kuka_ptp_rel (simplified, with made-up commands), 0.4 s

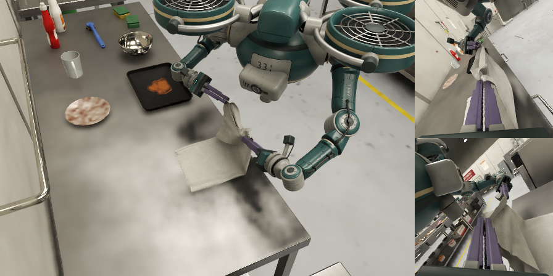R joints -56 16 34 128 126 -82 123, 135 -138 185, 38 93 -4, 68 -30 -67, 2. L joints 56 17 -71 52 136 -95 44, 266 -17 150, -63 -74 -22, -58 64 -50, 2. Torso joints 629. Camera 1094 150 977, -67 -25 -70, -35 93 1

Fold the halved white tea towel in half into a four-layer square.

R: PTP_REL {A1 0.17, A2 -0.17, A3 -0.51, A4 0.64, A5 -0.52, A6 -1.07, A7 -2.44}
R: GRIP(0.0)
L: PTP_REL {A1 0.45, A2 0.22, A3 0.03, A4 0.92, A5 -0.85, A6 -0.91, A7 -1.68}
L: GRIP(0.0)
